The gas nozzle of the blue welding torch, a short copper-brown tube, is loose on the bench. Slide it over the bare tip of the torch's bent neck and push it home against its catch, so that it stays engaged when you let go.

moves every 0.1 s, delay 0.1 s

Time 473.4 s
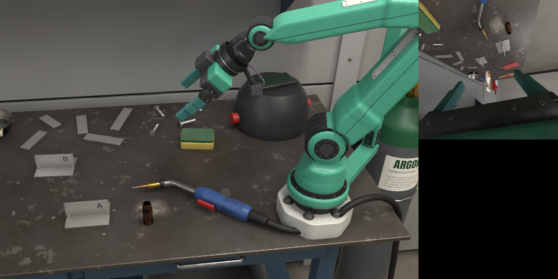C534 R485625474431571512495512401110

hold
R499501499502498500500
R498503498505495499495
R496508496510488497500
R494513493517480496491
R492517491523472494500
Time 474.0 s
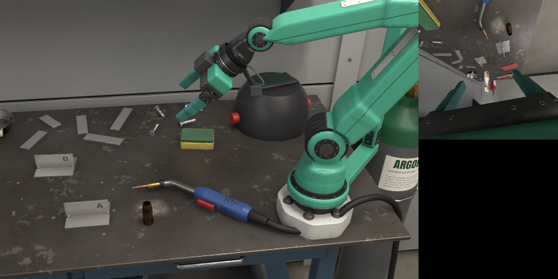C534 R484627474431572511503519402101

R491519489527467494496
R490521488528465494500
R489522488529464494496
R489522487529463495500
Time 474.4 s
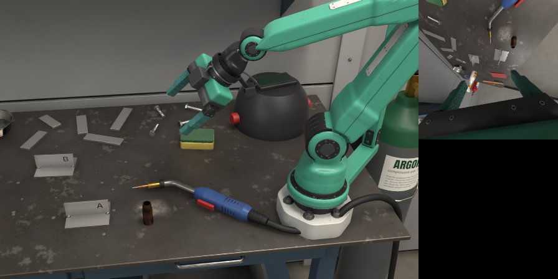C534 R481633470433573508539544419093

R489522488529463495495
R489522487529463495500
R489522487529463495496
R490522487528462496500
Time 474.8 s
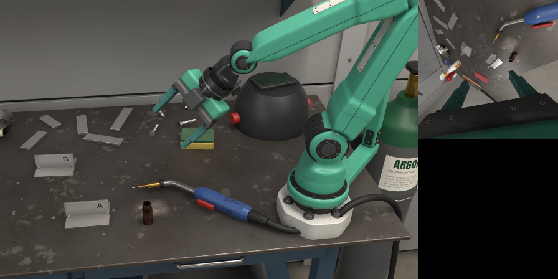C534 R477640467435576505568561460084

R490522487528462496496
R490522488528462497500
R490522488527463497496
R490523488527463498500
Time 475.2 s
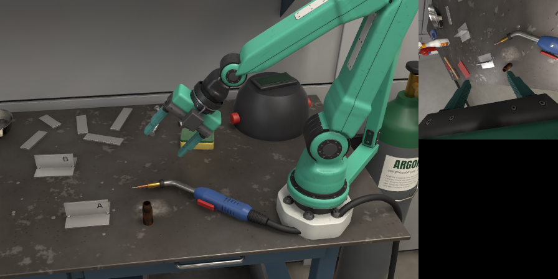C534 R474648463437578501577563513076

R490523489526463498496
R490524489526463498500
R490524489526464499497
R491526490525464499500
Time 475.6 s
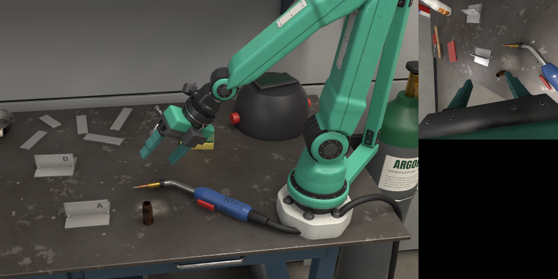C534 R470655459439579499563549560069

R491527490525465500496
R492528490524465500500
R492529491524466500500
R493530492523467500500
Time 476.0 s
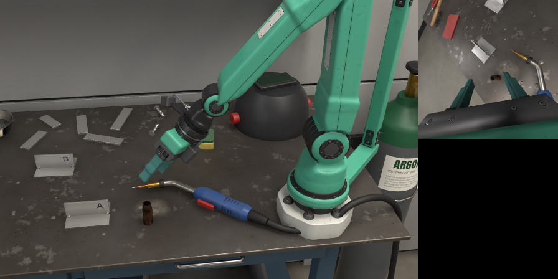C534 R467664456440580497532527591065

R493530492521469501497
R494526493517474501500
R496519495513482501500
R498512498508489501500
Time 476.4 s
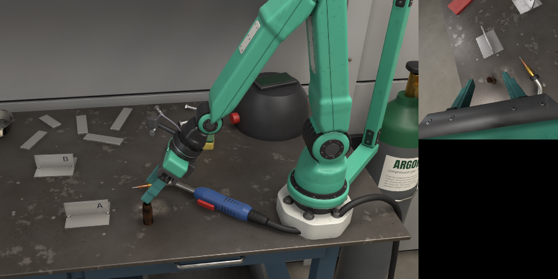C534 R465674454441581496500505600062

R499506499504494500500
hold
hold
hold
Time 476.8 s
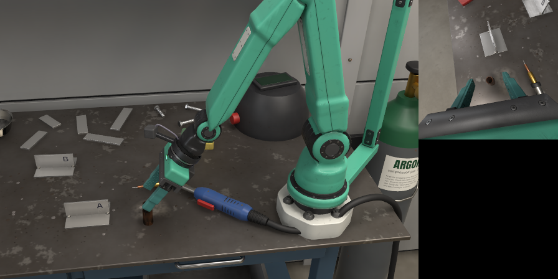C534 R465676453441581495492500600062

hold
hold
R500507500500500501495
R500514500500500501485
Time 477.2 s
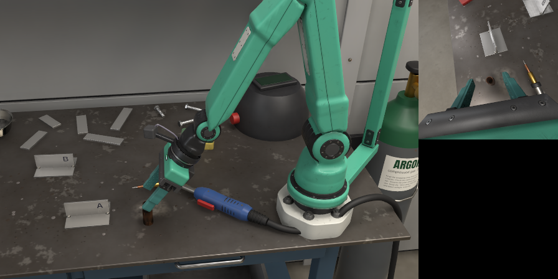C534 R465676453441581495492500600062

R500524501500500501500
R500530501500500501495
R500530501
R500525501500500501500
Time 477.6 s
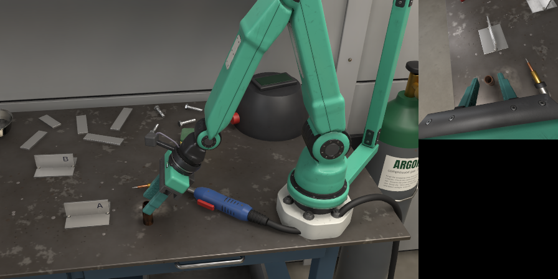C534 R465683453440580495492500600042

R500516500
hold
hold
R500500500500500500460
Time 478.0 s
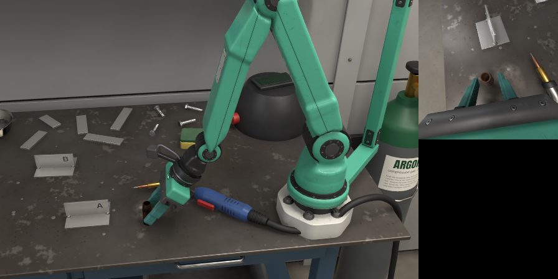C534 R465689454440580495492500600042

R500500500500500500460
R500500500500500500460
hold
R500500500500500500477
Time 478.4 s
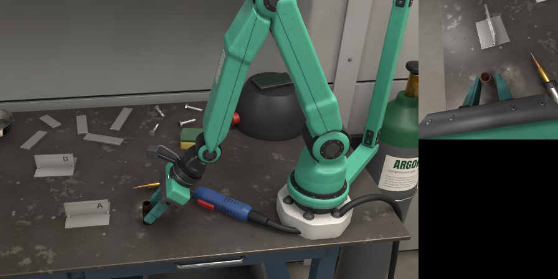C534 R465689453439579495492500600023

hold
hold
R500500501
hold
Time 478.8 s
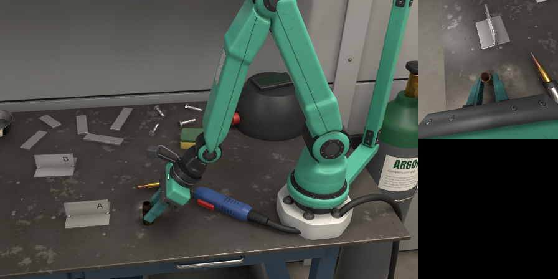C534 R465689453440580495492500600022

hold
R500495501500500498500
R499489502501499495500
R496481504503499489500
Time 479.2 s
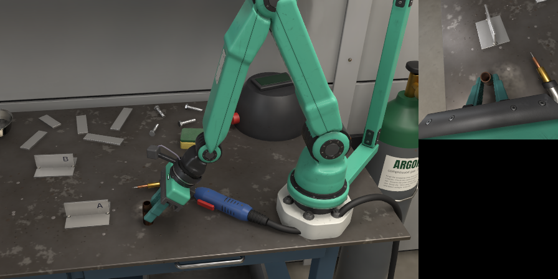C534 R465688454440580496492500600022

R495476507504498484500
R492475511505497478500
R489478514505496474500
R486483517505496471500
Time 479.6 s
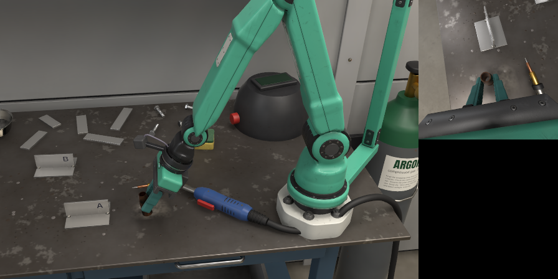C534 R463681456456590498489497599022

R484490520504495468500
R483495522502495465500
R481499523501494464500
R480500523499494464500
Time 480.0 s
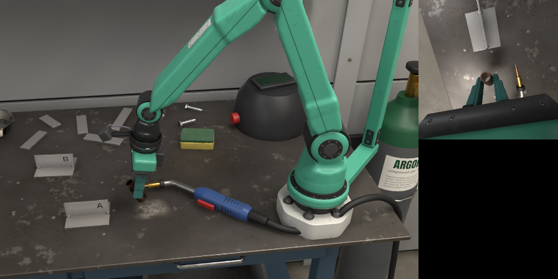C534 R457678462492600500483498599022

R480500522497494465500
R481500521496494466500
R482501519495495468500
R483503517494495470500
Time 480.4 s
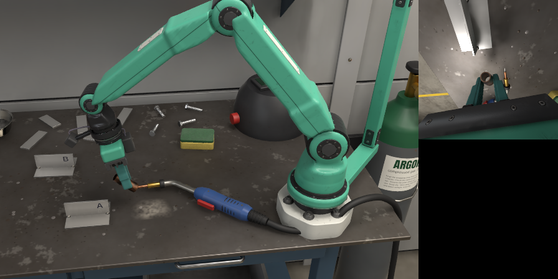C534 R451678470531595497477510597022

R484505515493496472500
R485509514493496474500
R487512512492496476500
R489513510493497480500
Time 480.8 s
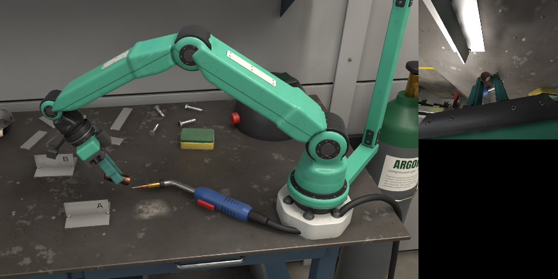C534 R445679475559580493478525594022

R493511507495498485500
R496508504497499491500
R498505502498499495500
hold
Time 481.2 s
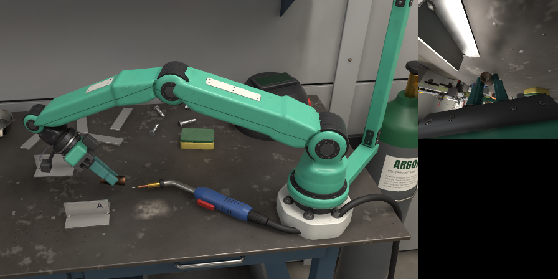C534 R443683478572569490481534592022

hold
hold
hold
hold
R502506500500500498500
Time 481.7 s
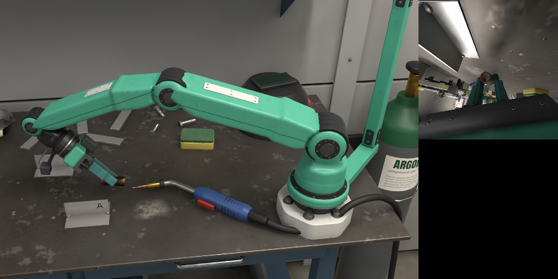C534 R443683478573568490481535592022

R505511501499500496500
R510517502498500493500
R515517503497500493500
R520513504497500494500
